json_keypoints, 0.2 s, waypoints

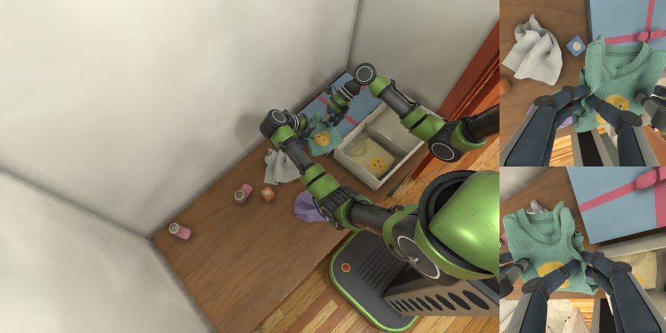R 546 -108 211, 6 23 -97, -25 -94 -24, 0, tips 0 -12 144, 12 4 147, -12 4 146. L 577 6 212, -6 -23 -97, -25 -94 23, 0, tips 0 11 144, 12 -3 146, -12 -3 146. Base. Camera 165 470 1257, 41 -20 -89, -67 -72 -15
{"right": {"points": [538.9, -135.3, 327.5, 548.7, -98.2, 213.4, 543.6, -116.9, 208.6], "thumb": [0.0, -12.2, 144.0], "index": [11.5, 3.9, 146.7], "middle": [-11.5, 4.0, 146.5]}, "left": {"points": [583.8, 33.6, 328.5, 574.2, -3.0, 214.2, 579.2, 15.8, 209.5], "thumb": [0.0, 10.5, 143.9], "index": [11.5, -2.6, 145.9], "middle": [-11.5, -3.3, 146.5]}, "base": [0.0, 0.0, 0.000]}

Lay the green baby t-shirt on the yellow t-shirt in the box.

{"right": {"points": [538.6, -134.3, 327.9, 548.3, -97.2, 213.8, 543.3, -115.9, 209.0], "thumb": [0.0, 8.3, 133.2], "index": [11.5, -13.7, 137.0], "middle": [-11.5, -14.3, 136.3]}, "left": {"points": [584.0, 35.4, 328.5, 574.3, -1.6, 214.4, 579.3, 17.2, 209.6], "thumb": [0.0, -10.2, 133.2], "index": [11.5, 14.4, 136.6], "middle": [-11.5, 14.4, 137.3]}, "base": [-4.8, -32.0, -0.022]}
